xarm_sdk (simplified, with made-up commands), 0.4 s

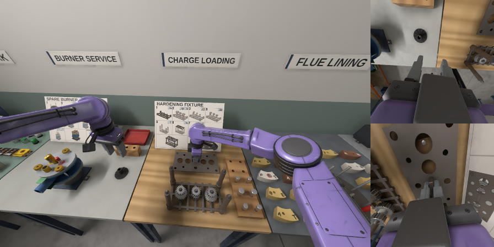R 553 -26 887, 0 -1 -100, 100 0 0, 12. L 441 310 1067, 0 0 -100, -12 -99 0, 47. Base. Camera 135 6 1483, 77 5 -63, 7 -100 0
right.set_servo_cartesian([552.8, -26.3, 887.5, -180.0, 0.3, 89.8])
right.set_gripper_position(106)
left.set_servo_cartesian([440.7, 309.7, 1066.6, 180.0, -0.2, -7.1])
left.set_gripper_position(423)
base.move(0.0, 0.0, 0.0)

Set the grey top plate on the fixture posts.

right.set_servo_cartesian([552.6, -26.2, 927.3, -180.0, 0.4, 89.6])
right.set_gripper_position(0)
left.set_servo_cartesian([440.9, 309.7, 1066.5, 180.0, -0.2, -7.1])
